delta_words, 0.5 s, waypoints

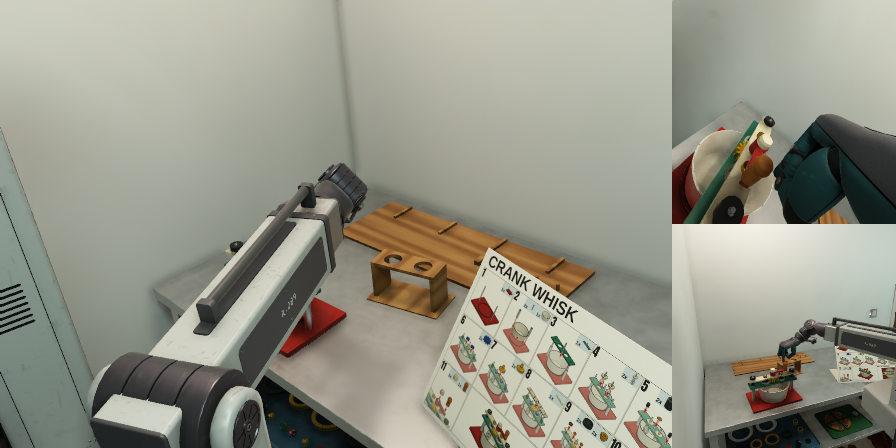R -158 649 1157, -14 96 23, -65 -26 71, 0, tips 22 45 80, 18 49 119, 6 37 87, -9 31 78, -19 32 71. Base. Camera 1701, -5 47 88, 99 11 0

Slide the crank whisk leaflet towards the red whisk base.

R left 8 up 53 near 12 tipaway 0t500500501i499500500m500500500r500500500l499500500 B500500500
